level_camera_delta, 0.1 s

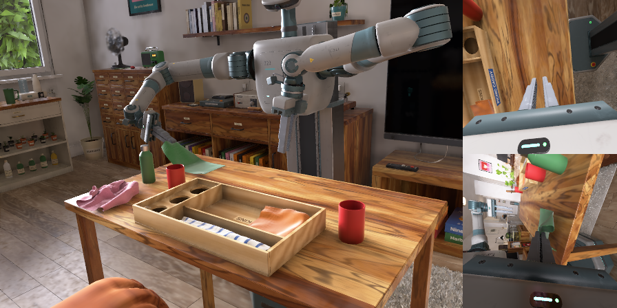R -261 375 1503, 71 37 -59, -29 93 23, 2. L 145 330 1162, -14 98 10, 64 1 77, 16. Base. Camera 460, -2 28 96, 100 6 0

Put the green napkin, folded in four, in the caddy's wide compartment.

R519458482512500514498 L500500500 B500500500
